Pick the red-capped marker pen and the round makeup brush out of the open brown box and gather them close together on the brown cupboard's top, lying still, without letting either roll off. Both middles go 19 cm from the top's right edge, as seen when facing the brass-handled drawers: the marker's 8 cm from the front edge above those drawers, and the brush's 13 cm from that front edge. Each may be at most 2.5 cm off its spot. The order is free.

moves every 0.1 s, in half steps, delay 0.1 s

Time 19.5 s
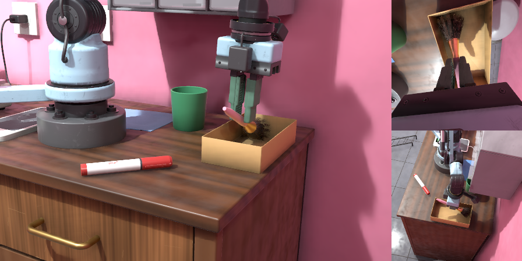C516 R520551445495600501585505448015

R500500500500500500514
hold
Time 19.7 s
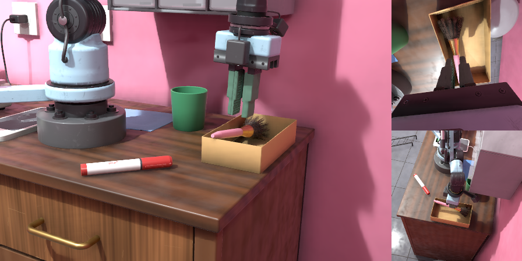C516 R520551445495600501586505448015

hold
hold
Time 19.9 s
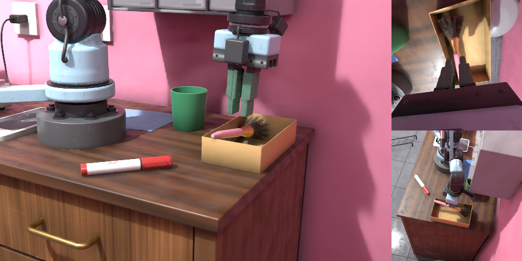C516 R520551445495600501585505448015

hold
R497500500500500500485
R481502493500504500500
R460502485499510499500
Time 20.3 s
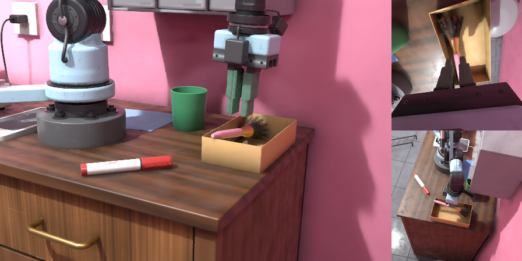C516 R519551445495600501585505448015

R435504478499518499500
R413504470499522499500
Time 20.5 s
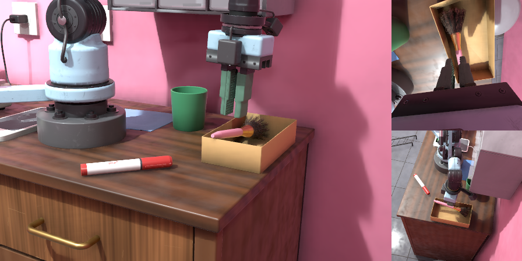C516 R514551443496600501583504444011

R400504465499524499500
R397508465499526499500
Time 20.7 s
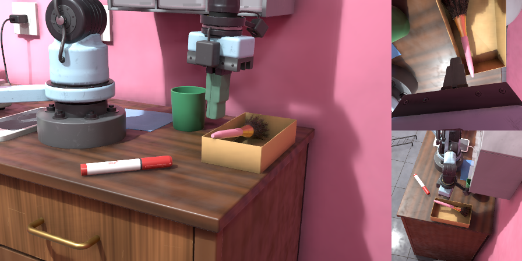C516 R504552440497600501578504437000

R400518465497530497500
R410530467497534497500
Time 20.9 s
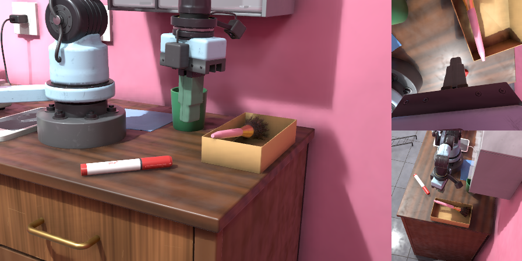C516 R494553436498600502571503430000

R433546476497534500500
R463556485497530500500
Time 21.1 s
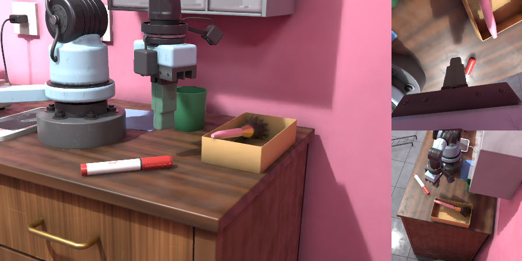C516 R485557433500600501562501421000

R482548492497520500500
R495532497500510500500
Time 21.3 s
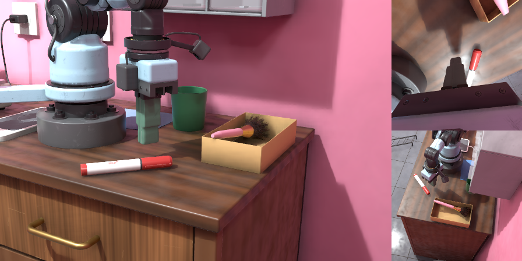C516 R482563431500600500553500415000

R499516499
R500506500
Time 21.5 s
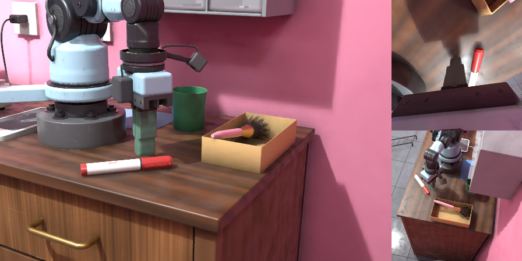C516 R481566431500600501551500414000

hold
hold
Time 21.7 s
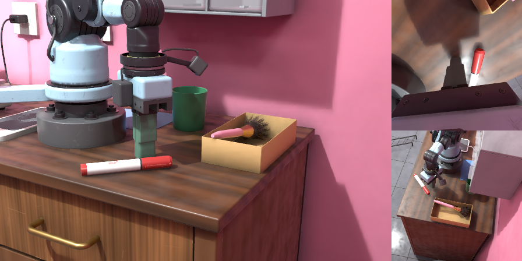C516 R481566431500600501551501414000

R500500500500500500525
hold
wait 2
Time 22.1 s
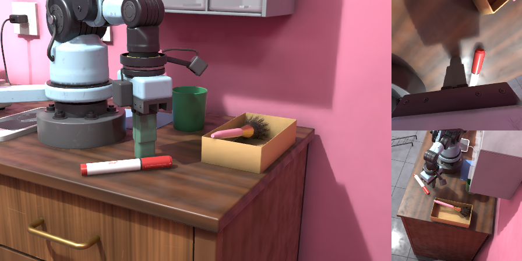C516 R481566431500600501551501414000

hold
hold
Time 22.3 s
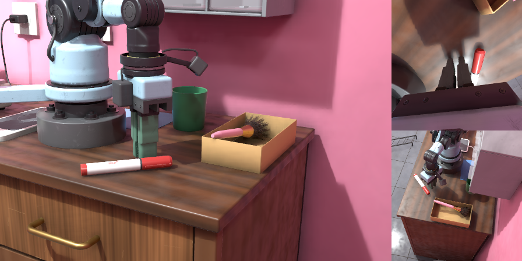C516 R481566431500600501551501414024

R500496500
R500482500
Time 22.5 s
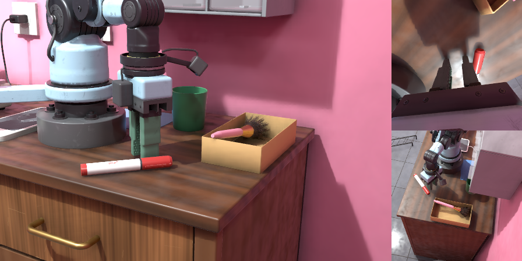C516 R481566431500600501551501414025

R503468497499500499506
R514456485492500494500
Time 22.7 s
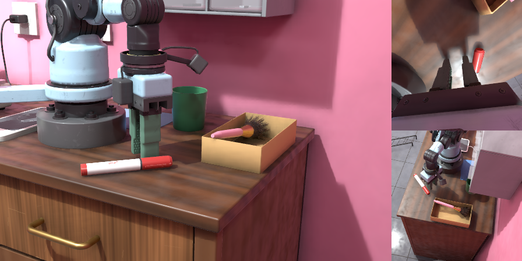C516 R481563431500600501551500414025

R527450473485500486515
R538454461480500480500
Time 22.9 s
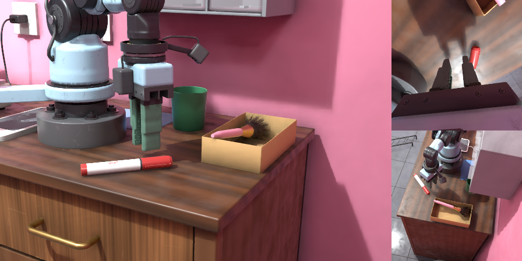C516 R483558429503600497551496414025

R547460453476500476524
R551462449475500474500
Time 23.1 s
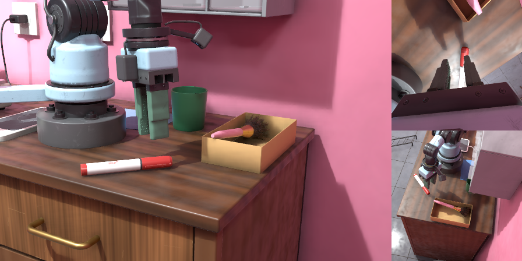C516 R488554425511599490550486415045

R551462449475500474509
R550462451475500474500
